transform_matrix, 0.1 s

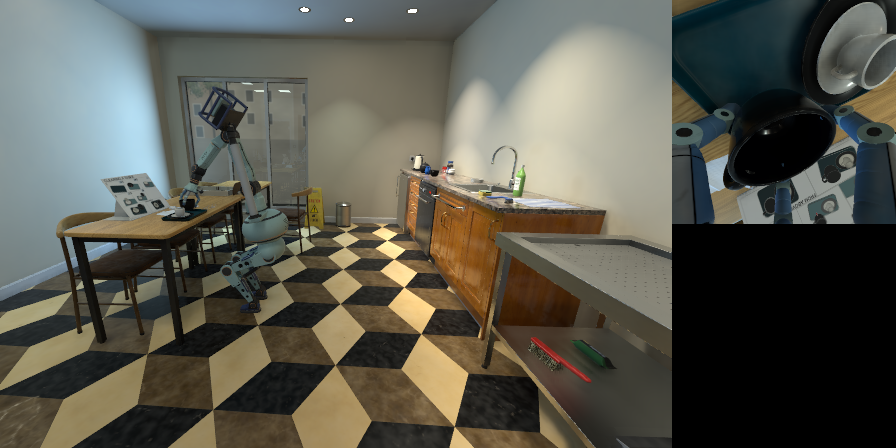R 422 49 77, 32 26 -91, 68 60 41, 94, tips 0 -61 146, 47 25 147, -45 24 146. Base. Camera -691 1984 493, 2 -96 -27, -100 -3 2
matrix: -0.657 0.682 0.320 0.422 0.754 0.602 0.264 0.049 -0.012 0.414 -0.910 0.077; gripper: 0.094; thumb: 0.000 -0.061 0.146; index: 0.047 0.025 0.147; middle: -0.045 0.024 0.146
base: 0.000 0.000 0.000

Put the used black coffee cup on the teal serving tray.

matrix: -0.657 0.683 0.320 0.422 0.754 0.602 0.263 0.049 -0.013 0.414 -0.910 0.078; gripper: 0.080; thumb: 0.000 -0.041 0.146; index: 0.027 0.010 0.144; middle: -0.029 0.010 0.143
